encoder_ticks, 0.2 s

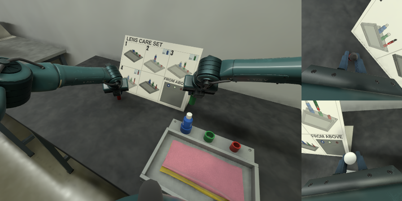R joints 102 38 -111 101 -120 67 -95, 579 -185 135, 57 -11 -82, -21 -98 -1, 27. L joints 92 16 -122 59 -107 47 -110, 699 171 46, 56 12 -82, 20 -98 -1, 18. Torso joints 421. Base. Head 0 41. Camera 114 0 497, 75 0 -66, 0 -100 0
3204,2483,787,3201,683,2811,967,27,3098,2231,663,2715,829,2584,798,18,421,0,0,2048,2047,2514

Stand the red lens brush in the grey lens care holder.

3205,2483,787,3203,682,2811,968,0,3123,2243,669,2739,837,2602,794,0,421,0,0,2048,2047,2514
